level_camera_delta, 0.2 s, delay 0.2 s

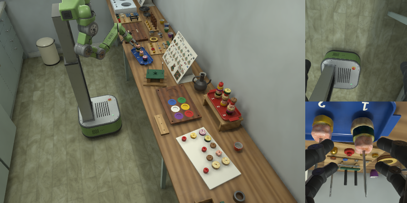R -177 1164 1941, 49 82 30, -53 0 85, 55, tips 18 -36 146, 18 35 147, -18 35 146, -18 -35 147. L -724 1133 2492, 0 100 0, 93 0 37, 126, tips 18 74 147, 18 -74 147, -18 -74 147, -18 74 147. Base. Camera 2141, 0 71 70, 100 0 0

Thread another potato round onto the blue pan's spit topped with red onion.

R548441404499520501504t500498500i500502500m500502500r500497500 L500500500500500500500
